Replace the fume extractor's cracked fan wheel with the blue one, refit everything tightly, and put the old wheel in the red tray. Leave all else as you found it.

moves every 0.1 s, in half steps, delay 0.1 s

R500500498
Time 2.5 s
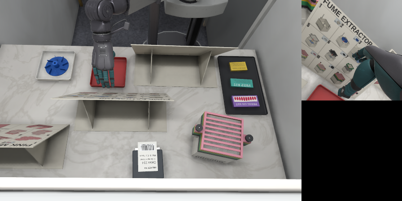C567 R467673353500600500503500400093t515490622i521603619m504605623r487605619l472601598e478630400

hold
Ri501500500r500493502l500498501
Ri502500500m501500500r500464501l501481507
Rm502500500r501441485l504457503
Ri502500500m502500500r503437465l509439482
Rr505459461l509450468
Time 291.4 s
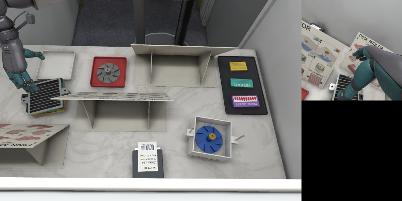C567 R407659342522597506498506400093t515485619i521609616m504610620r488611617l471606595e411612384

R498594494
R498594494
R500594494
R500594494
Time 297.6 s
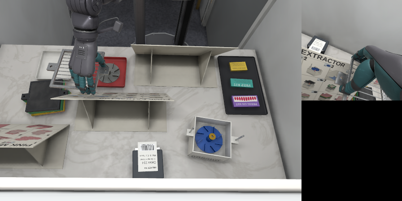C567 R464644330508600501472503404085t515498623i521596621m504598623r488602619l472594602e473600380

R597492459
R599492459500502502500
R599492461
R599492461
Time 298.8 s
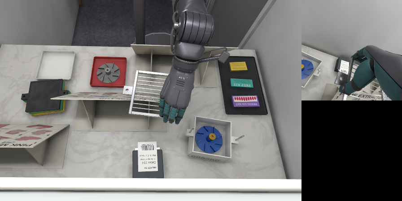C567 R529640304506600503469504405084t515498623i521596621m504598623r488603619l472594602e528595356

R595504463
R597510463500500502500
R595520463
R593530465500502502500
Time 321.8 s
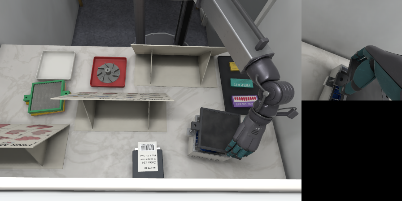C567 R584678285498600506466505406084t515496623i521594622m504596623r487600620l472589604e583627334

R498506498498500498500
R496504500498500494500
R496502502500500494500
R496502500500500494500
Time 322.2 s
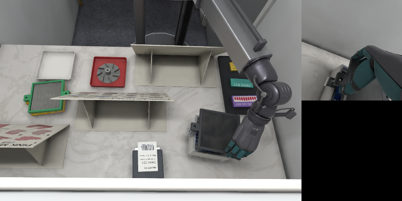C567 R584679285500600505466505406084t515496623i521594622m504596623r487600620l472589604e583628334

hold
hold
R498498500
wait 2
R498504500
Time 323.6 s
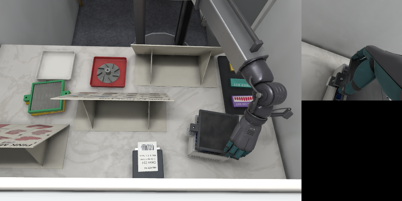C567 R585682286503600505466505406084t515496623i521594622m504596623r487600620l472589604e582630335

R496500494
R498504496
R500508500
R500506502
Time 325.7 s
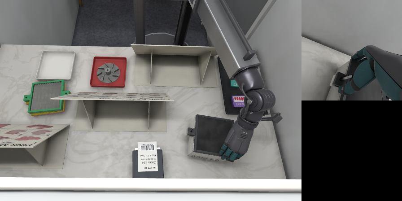C567 R585693285503600503467504406085t516495623i521594622m504597623r487600620l472589604e581641335

R498498500m500501500r500501500l500504498
Rt500501500i500501500m500501500r500501500
Rt499499498i500502499m500503500r500502500l499504498
R498498500t498493496i500506498m500508499r500507498l500505498
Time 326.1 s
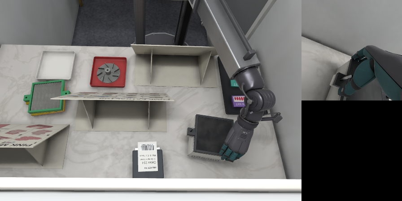C567 R585693285503600503467504406090t515492623i521596621m504598623r487602620l472592603e581641335

R496490500t499487493i501510497m500511497r500510496l500512493
R490464500t498486493i501510496r501507497
R480436501t499492496i500508496
R458422507t501499499i500504497l500503498
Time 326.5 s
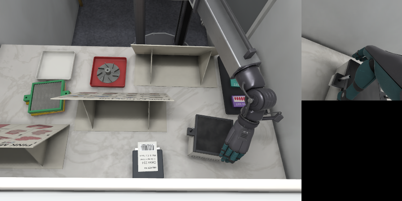C567 R584690285503600503467504406093t514481617i521605618m503608621r487611617l472603598e580638335

R434424508500498498500t503502501i500501499
R412436509t504503502l500501499
R402448511500498498500
R398456513500498498500t501503502
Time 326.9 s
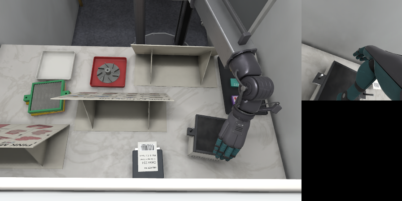C567 R571674287504600503468504405093t515480617i521609616m503610620r488611617l472605596e568624337

R398460513
R396464513500498500500t499503502
R396464513t499502501
R396464513500498498500
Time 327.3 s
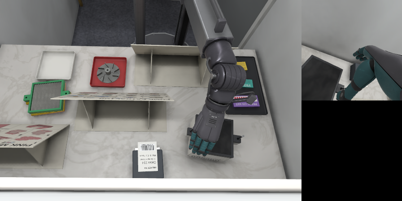C567 R549665290505600503470504405093t516483619i521609616m503610620r488611617l472606595e548617341

R394464512
R396464511500498500500
R396464513500498500500
R395468515500498500500
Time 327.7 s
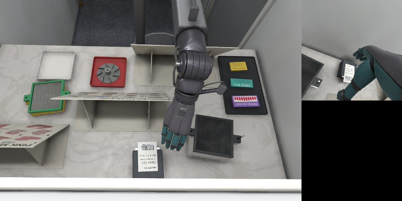C567 R527657292506600503471504404093t515485619i521609616m503610620r488611617l472606595e528610344

R393470514500498498500
R393474516500498498500
R393478518
R395484521500498500500
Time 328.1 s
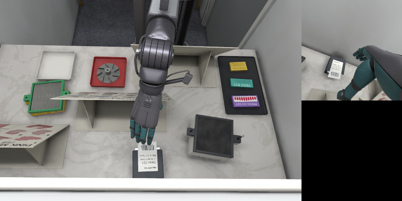C567 R504650296507600503473504404093t515485619i521609616m503610620r488611617l472606595e508604347

R395488523
R393492524
R393496524500498498500
R393502526
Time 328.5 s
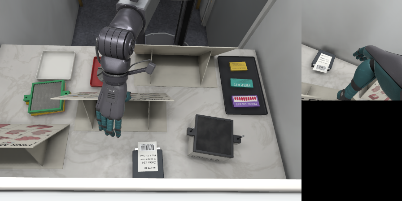C567 R481648301507600502474504403093t515485619i521609616m503610620r488611617l472606595e487602351

R393506530
R395510531
R397514531500500498500
R395516533
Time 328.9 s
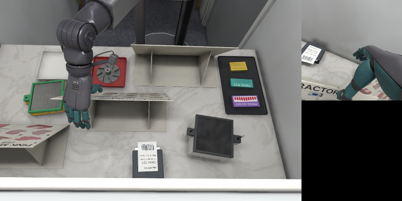C567 R458649307509600502475504403093t515485619i521609616m503610620r488611617l472606595e467603356

R395516535
R399522535500498498500
R403530535
R409538537502498498500
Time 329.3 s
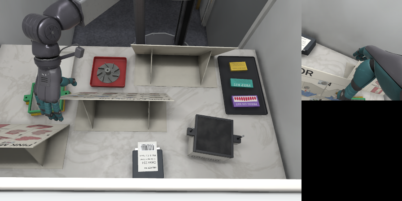C567 R435653315510599502476505403093t515485619i521609616m503610620r488611617l472606595e446606363

R415548541
R423562543500496498500
R434572546500494498500
R452584544500494498500
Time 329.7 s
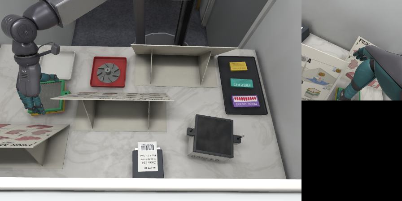C567 R416663324512599503478505403093t515485619i521609616m503610620r488611617l472606595e428615370

R466592545500494498500
R477594541500494498500
R481598539500494498500
R485600534
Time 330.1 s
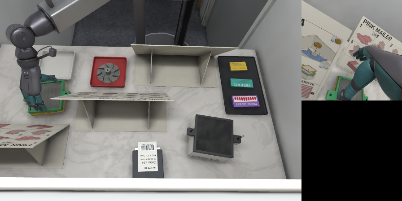C567 R407683334514599503483506402093t515485619i521609616m503610620r488611617l472606595e419632378

R487598528500496500500
R493586518
R498568508
R500536502502500500500
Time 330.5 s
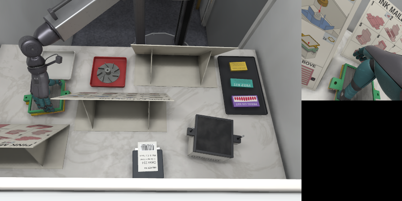C567 R405703340515599503486505401093t515485619i521609616m503610620r488611617l472606595e415650384

R500510500
R502500500500500500500
hold
R502502498
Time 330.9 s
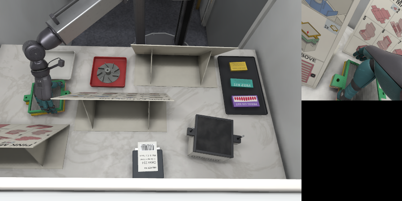C567 R405708341515599504486506401093t515485619i521609616m503610620r488611617l472606595e415654384

R502520496498502502500
R502536494498504504500
R502526496
R502508498
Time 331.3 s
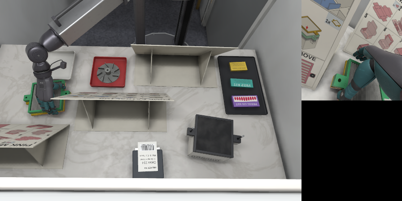C567 R405712340514599502485505401093t515485619i521609616m503610620r488611617l472606595e416658384

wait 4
R502500498
hold
R504500498
R502500498
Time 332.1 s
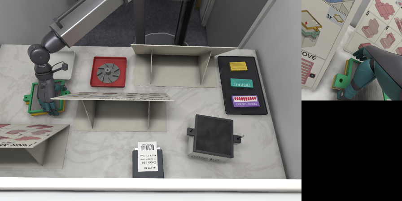C567 R405713340513599502485505401093t515485619i521609616m503610620r488611617l472606595e417659384

hold
hold
Rt500504502i500495503m501497502r500496502l500494504
Rt500507503i500492504m501493503r500492503l500492505
Rt500510502i500490504m500490502r500489503l500490506
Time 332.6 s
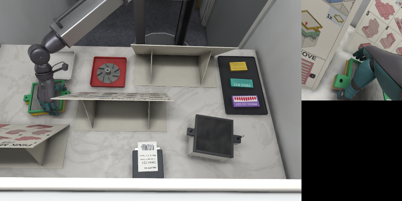C567 R405713340513599502485505401093t515486620i521607618m504608621r488609617l472603597e417659384

Rt500510501i500490503m500489501r500489501l500496502
Rt500505500i500496501m500494500r500496500l500497501
Rt500494499i500496501m500495500r500501500l500498501
Rt500507502i500496501r500496501l500497502
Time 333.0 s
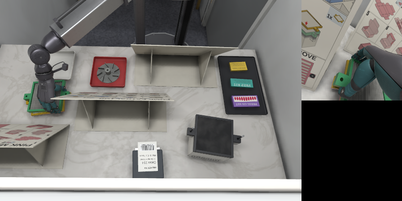C567 R405714340513599502485504401090t516493621i521597621m504598623r488601619l472596601e417659384

Rt501535501i499482503m500490501r500493502
Rt503561492i499470501m500483500r500491502
Rt504565487i499466500m500479499r500490502
R502498498498498502500t504566485i499462498m501475497
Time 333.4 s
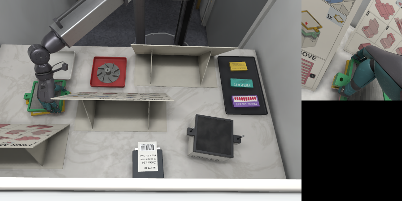C567 R405713340513599502485505401085t516494622i521594622m504596623r487600620l472594603e417659384

R506494498498494504500t504567484l501497501
R506490498500492506500r501491501l501495502
R504488498500496506500t503566485i499465499m501477498r501492501
R502482498t502563487i499467499m500478498r501493501l500498501
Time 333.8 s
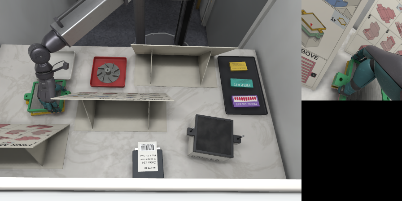C567 R406712340510599502489503401084t517494623i521592622m504595623r487598620l472590604e418658384

R502476498500500502500t501561488i499468500m500479498
R502478500
R502488500i500466500m501478498r502492501
Rt501566484i500463499m501476498
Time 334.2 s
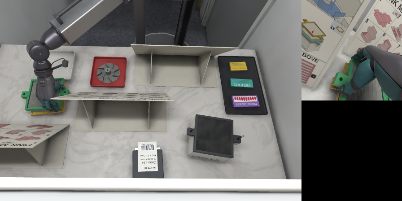C567 R406708340509600502489503401085t517494623i520593622m503595623r487598620l472589604e418654384

Rt501568483i500462498r502491501
Rr501491501
R500482498
R500448498i499463498
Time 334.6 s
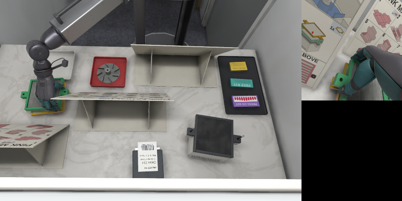C567 R406708340509600502489503401084t516494623i521592622m504595623r488598620l472589604e418654384

R502418500
R506400500t502567484i499464499
R508394500
R512390500
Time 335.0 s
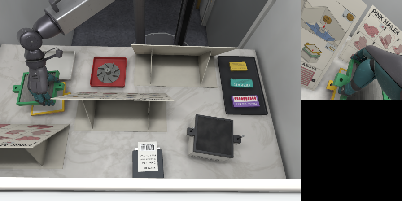C567 R406689340509600502489503401085t515494623i521593622m504595623r488598620l472589604e419641385

R518392501500502502500
R524392503t502568483i499463498m501476497r501490501
R538400505500504502500
R554408508502506502500
